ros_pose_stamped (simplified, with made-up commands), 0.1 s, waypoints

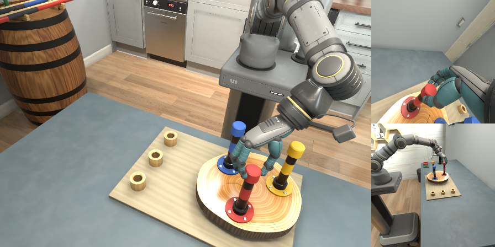R 649 126 197, 19 7 -98, 47 -88 2, 26, tips 12 20 104, 20 58 105, 5 59 106. Base. Camera 1002 128 577, -71 -30 -64, -43 90 6
pose: {position: {x: 0.6487, y: 0.1265, z: 0.1971}, orientation: {x: -0.965, y: -0.243, z: -0.101, w: 0.013}}
gripper: {position: 0.0263}
thumb: {thumb_x: 0.0118, thumb_y: 0.0198, thumb_z: 0.1044}
index: {index_x: 0.0203, index_y: 0.0582, index_z: 0.1052}
middle: {middle_x: 0.0051, middle_y: 0.0591, middle_z: 0.1057}
base: {forward: 0.0000, left: 0.0000, turn_left: 0.000}

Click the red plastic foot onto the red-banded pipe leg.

pose: {position: {x: 0.6477, y: 0.1269, z: 0.2215}, orientation: {x: -0.965, y: -0.243, z: -0.100, w: 0.013}}
gripper: {position: 0.0356}
thumb: {thumb_x: 0.0118, thumb_y: 0.0140, thumb_z: 0.1043}
index: {index_x: 0.0203, index_y: 0.0644, index_z: 0.1052}
middle: {middle_x: 0.0051, middle_y: 0.0653, middle_z: 0.1057}
